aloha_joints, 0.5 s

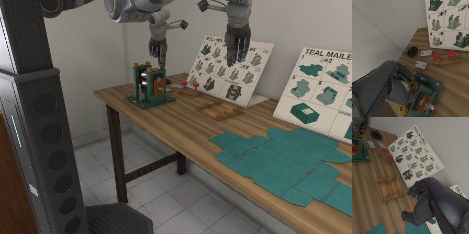R joints 106 100 -90 115 109 -50 -16, 375 -374 247, 0 0 -100, 94 35 0, 44, tips 15 17 124, 22 76 126, 4 76 126, -13 76 121, -27 78 109. L joints -7 101 -110 90 76 -97 137, 440 -23 179, 1 0 -100, -75 -66 -1, 24, tips 15 -27 124, 23 -66 126, 6 -66 126, -10 -40 66, -22 -39 59. Torso joints 585. Base. Camera -405 -717 411, 74 54 -41, 59 -81 0
[-0.119, 1.771, -1.926, 1.567, 1.325, -1.692, 2.388, 0.25, 0.015, -0.027, 0.124, 0.023, -0.066, 0.126, 0.006, -0.066, 0.126, -0.010, -0.040, 0.066, -0.022, -0.039, 0.059, 1.855, 1.745, -1.562, 2.003, 1.897, -0.875, -0.279, 0.45, 0.015, 0.017, 0.124, 0.022, 0.076, 0.126, 0.004, 0.076, 0.126, -0.013, 0.076, 0.121, -0.027, 0.078, 0.109, 0.585, 0.000, 0.000, 0.000]

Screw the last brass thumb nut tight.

[-0.120, 1.771, -1.926, 1.567, 1.325, -1.692, 2.387, 0.04, 0.017, -0.043, 0.120, 0.023, -0.056, 0.123, 0.006, -0.057, 0.123, -0.010, -0.040, 0.063, -0.021, -0.039, 0.056, 1.856, 1.745, -1.562, 2.003, 1.897, -0.875, -0.280, 0.45, 0.015, 0.017, 0.124, 0.021, 0.077, 0.126, 0.004, 0.076, 0.126, -0.013, 0.076, 0.121, -0.027, 0.078, 0.109, 0.585, 0.000, 0.000, 0.000]
